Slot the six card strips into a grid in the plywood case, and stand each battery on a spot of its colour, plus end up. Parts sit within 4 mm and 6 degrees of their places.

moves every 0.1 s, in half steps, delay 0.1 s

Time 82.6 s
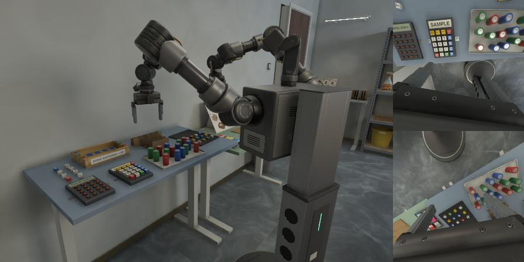C518 R526561576500600500415500447110e594478571 L446571517500600500585500553110e467489459

hold
R500496500 L500496500
R500486500e500488500 L500486500e500488500
R500474500e500472500 L500472500e500472500
R502460499e501458502 L502460499e500458500
R503450501e502452499 L502450499e502452499
R503442501e503450496 L502442499e504448500
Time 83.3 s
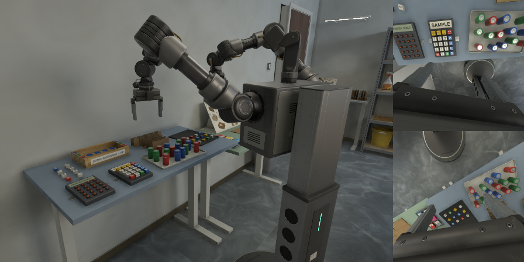C518 R526556576500600500415500447110e594471571 L446565517500600500585500553110e467481459

R501446502e501452497 L501446502e503450501
R500450500e501454497 L501450502e501452502
R500456500e500454500 L500456500e498456501
R500456500e500454500 L500456500e499456498
R502456499e501456502 L502456499e500456500
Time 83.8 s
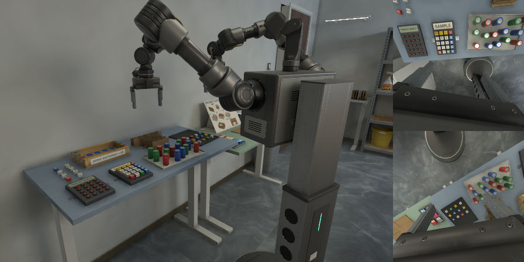C518 R526543577500600500415500447110e595459570 L446553517500600500585500553110e468470459

R500454500e500456500 L500454500e500454500
R500456500e500456500 L502454499e500456500
R500456500e500456500 L500456500e498456501
R500456500e501454502 L500456500e500456500
R500454500e501454502 L500456500e500454500
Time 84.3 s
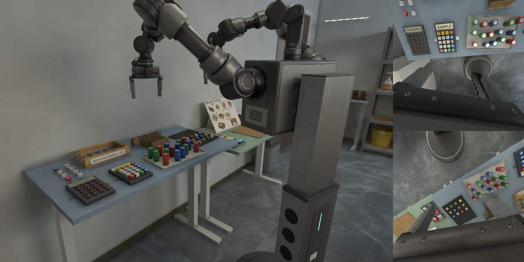C518 R526532576500600500415500447110e595448570 L446541517500600500585500553110e468459459

R502456499e501454502 L503456501e500454500
R502458499e499456503 L503458501e498456501
R503466501e498458505 L500466500e494460501
R501480502e497472504 L500480500e496476500
hold
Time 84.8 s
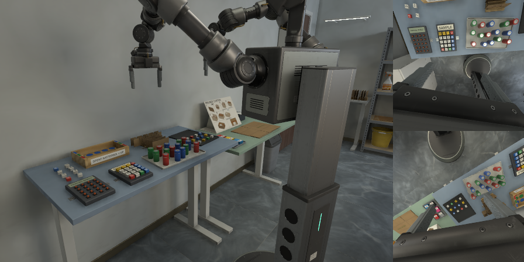C518 R526522576500600500415500447110e594438571 L446532517500600500585500553110e467449459

hold
hold
hold
hold
B500500502
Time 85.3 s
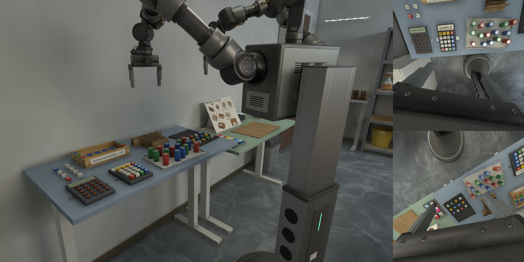C518 R526522577500600500415500447110e594438571 L446532517500600500585500553110e467449459

B499500509
B498500519
B498500530
R499498494 L499498494 B497500540
L499498494 B496500550
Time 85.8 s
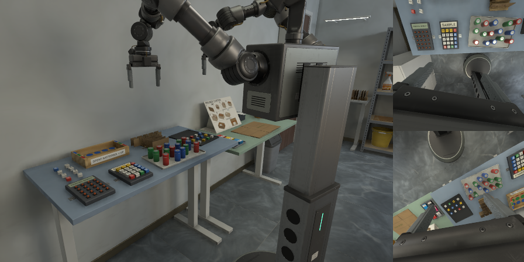C518 R521522571500600500418500442110e588438569 L445531507500600500582500558110e471449447

B495500559
R500498496 L500500496 B494500566
B493500572
B493500577
L504498497 B494500579
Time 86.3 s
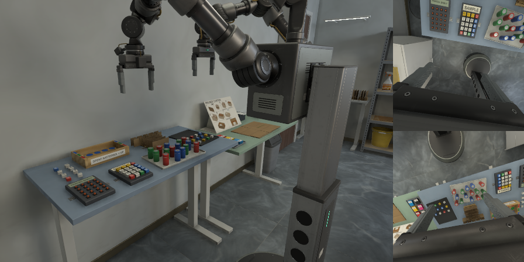C518 R506522547500600500434500425110e572438560 L448532467500600500566500575110e488449414

B493499581
L502498500 B493499582
B493499582
B493499579
B493500573
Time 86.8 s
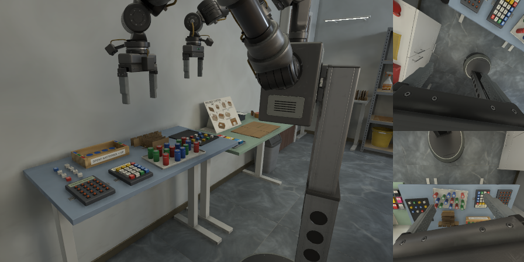C518 R497522513500600500459500409110e555438545 L465531419500600500540500591110e519449380

B494500568
B495500562
L498500506 B495500556
B496500547
B497500537
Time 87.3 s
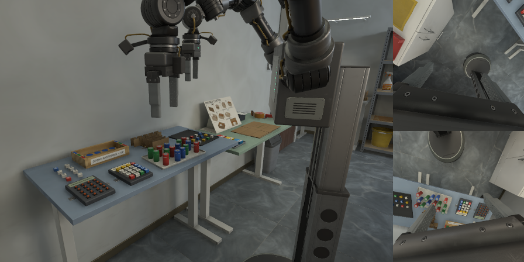C518 R497522486500600500482500402110e547438532 L487532387500600500518500598110e547449362

L499498504 B498500527
R498500504 B499500515
R497500507 L497498507 B501500506
B507500504
B517500508
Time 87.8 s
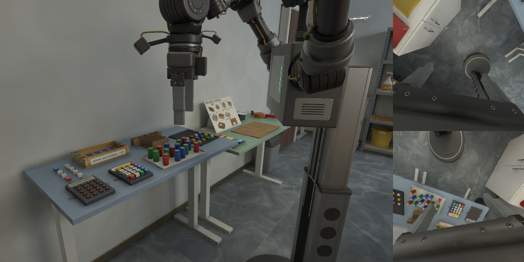C518 R498521478500600500489500401110e543438528 L495531378500600500511500599110e553449359

L496502500 B529500514
R493504497 B539500519
B548501523
L492504498 B555501528
B561501530
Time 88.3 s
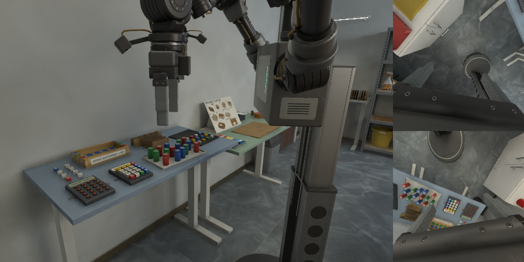C518 R479522472500600500495500400110e519438525 L483531373500600500505500600110e541449357

B565502532
B569502535
B569502533
B567502532
B564502532
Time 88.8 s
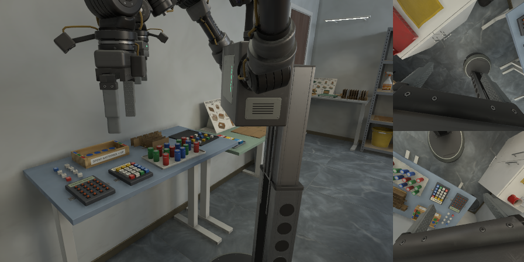C518 R446522458500600500507500400110e479438515 L462531360500600500493500600110e522449351

B558501528
B553501525
B543501522
B533501518
B523500511
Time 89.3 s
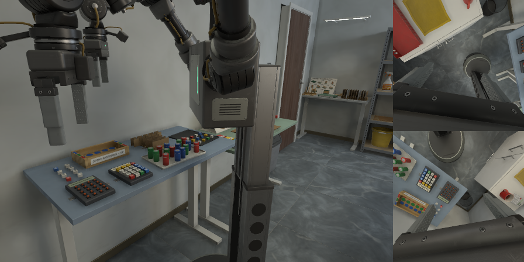C518 R421522444500600500517500401110e452438505 L447532348500600500483500599110e509449346

L506496502 B512500505
hold
hold
hold
hold
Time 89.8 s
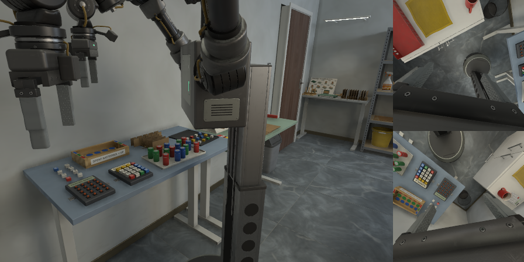C518 R419522442500600500518500402110e448438504 L445531346500600500482500598110e507449345

hold
hold
E490504
E465513
E431526
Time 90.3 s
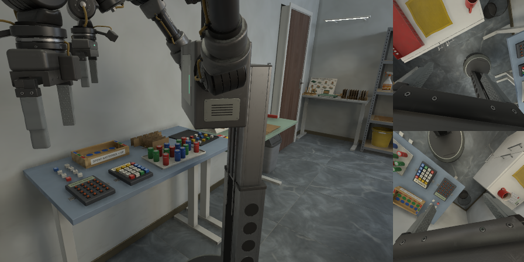C518 R418522442500600500518500402110e448438504 L445532346500600500482500598110e507449345

E399538
E381545
E383544
E402537
E436524
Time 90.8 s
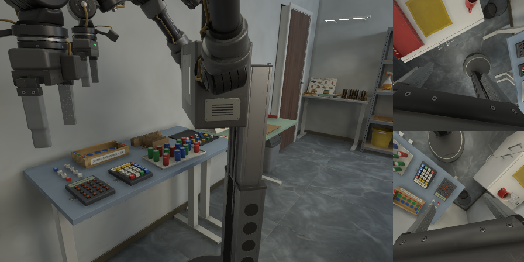C518 R418522442500600500518500402110e448438504 L445531346500600500482500598110e507449345

hold
hold
hold
hold
hold
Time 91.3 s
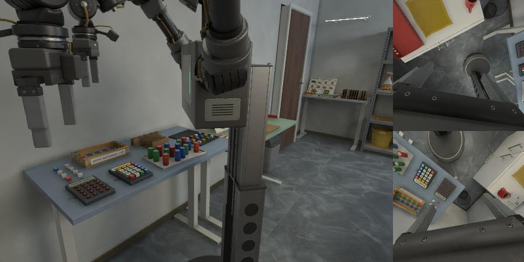C518 R418522442500600500518500402110e448438504 L445531346500600500482500598110e507449345

hold
R500508524500500500460
R499518548500500500460
R495528578500504500460
R492534598500508500460
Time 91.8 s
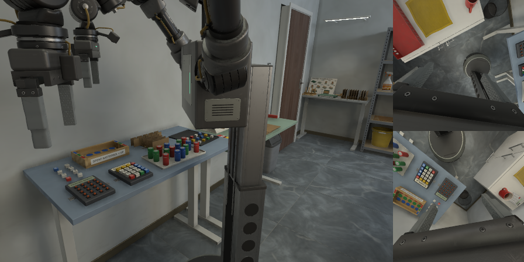C518 R418524447500600500518500402088e446437511 L445532346500600500482500598110e507449345

R492538610500516500460
R494540612500524500460
R494540606500532500470
R494538602500536500500
R495536596500540500500
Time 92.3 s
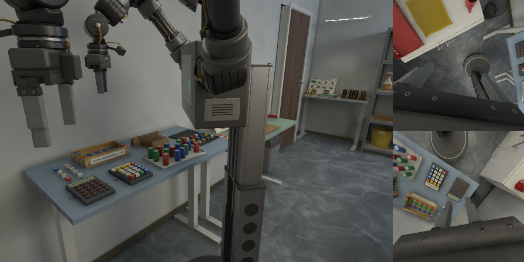C518 R416534473500600500500500400022e437436532 L445531346500600500482500598110e507449345

R495534594502540500500
R495534592502540500500
R495534590500540500500e473526582
R495532590500540500500e473532586
R495532590500540498500e471542590
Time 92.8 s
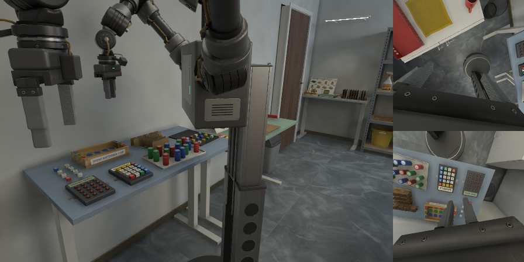C518 R414542496500600500466499406022e431441552 L445531346500600500482500598110e507449345

R495534592500540498500e477544590
R495534590500540500500e479554594
R495534590502540500500e487552590
R495534590502540500500e489560592
R495534592502540500500e497558592
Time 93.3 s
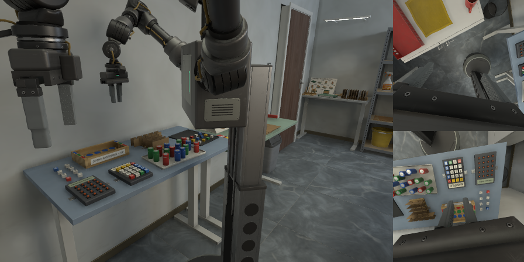C518 R412550518500600500436500423022e426454575 L445531346500600500482500598110e507449345

R495534592500540500500e503566594
R495534592500540500500e513560590
R497534590500540500500
R499536590502540500500
R503536588502540502500
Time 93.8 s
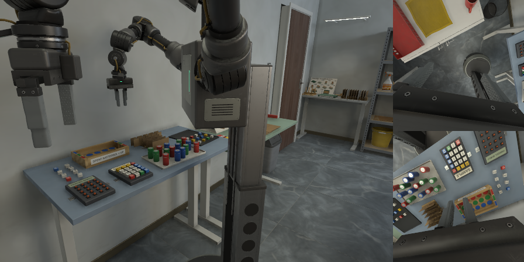C518 R411559540501600499414500449022e429468597 L445531346500600500482500598110e507449345

R505536588502540500500
R507536588500540500500e545542569
R507538588500540500500
R509538590502540502500
R509540590502540500500
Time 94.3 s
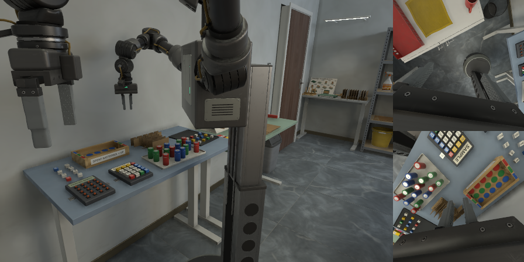C518 R412568562500600500402500481022e440479614 L445531346500600500482500598110e507449345

R509540588500540500500
R507540586500540500500
R509542586502540500500
R507542586502542500500
R509544586500542500500
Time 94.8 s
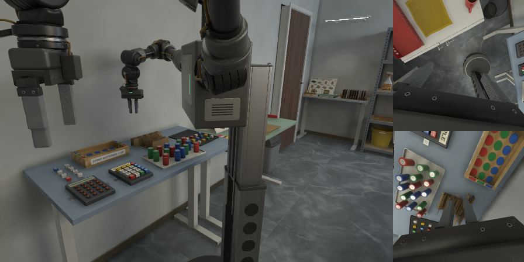C518 R413578584500600500401500515022e453494627 L445531346500600500482500598110e507449345

R509546584500540500500
R507548584502540500500e550562529
R507552584502540500500e544558523
R507556586502540500500e544548519
R507562588502536502500
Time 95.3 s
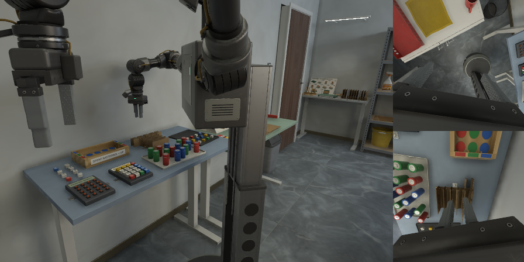C518 R415590605501600499412501548022e465508634 L445531346500600500482500598110e507449345

R507570588502530502500
R509578582500522500500
R507582570500514500500
R503572546
R500556522502502502500
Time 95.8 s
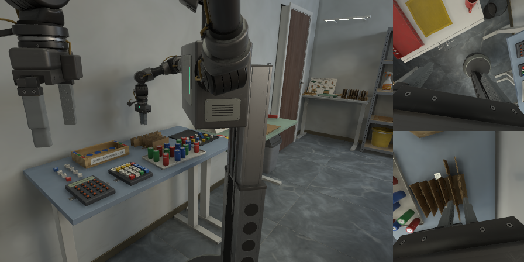C518 R416608624501600499424501565022e468512635 L445531346500600500482500598110e507449345

R498532506
hold
hold
hold
hold
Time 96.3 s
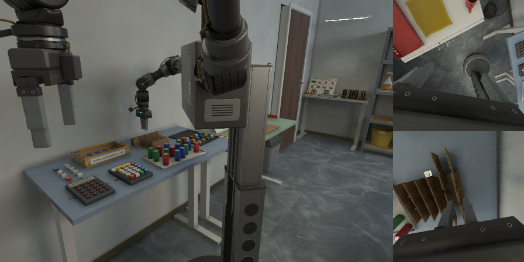C518 R416614626500600500424500565022e467512635 L445531346500600500482500598110e507449345

R500516500
R500532498
R502548498
R500552498e476514492 Le500500500
R502550500e480518492
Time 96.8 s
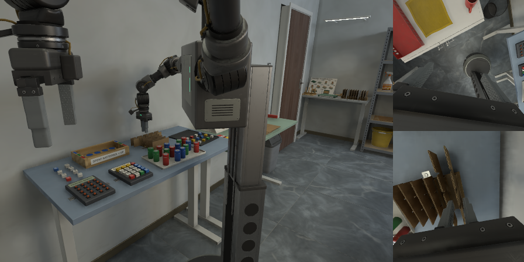C518 R416621626500600500424500565022e463513633 L445531346500600500482500598110e507449345

R502540500e486518494
R500520500
R500508498
hold
hold
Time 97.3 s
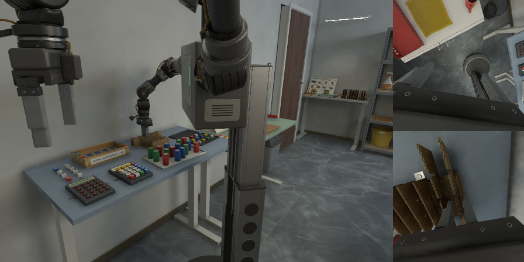C518 R416628626500600500424500565022e461516632 L445531346500600500482500598110e507449345

hold
R500500500500500500492
hold
hold
hold
R500498500500500500494
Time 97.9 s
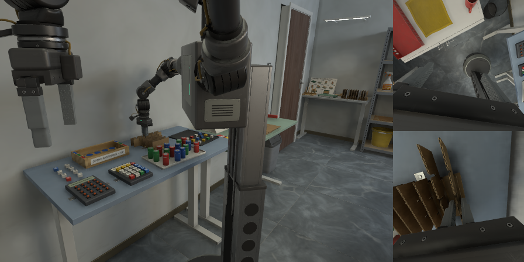C518 R416628625500600500424500565014e461516632 L445531346500600500482500598110e507449345

hold
R500500500500500500497
hold
hold
hold
R500488500
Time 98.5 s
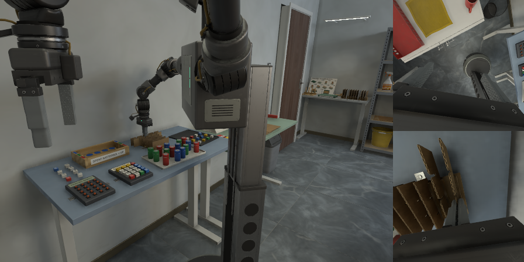C518 R416627625500600500424500565002e461516632 L445531346500600500482500598110e507449345

R500464500
R498434498
R496410496
R482406480
R461420457
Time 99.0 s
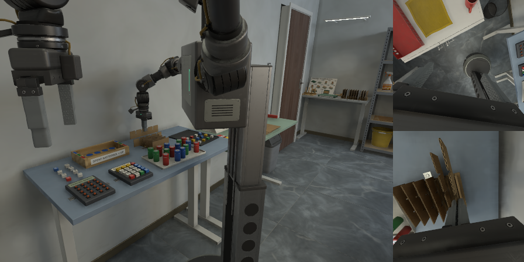C518 R415612624499600500424499565002e468513635 L445531346500600500482500598110e507449345

R437446435
R421472419
R415490411
R413498409
R413500409
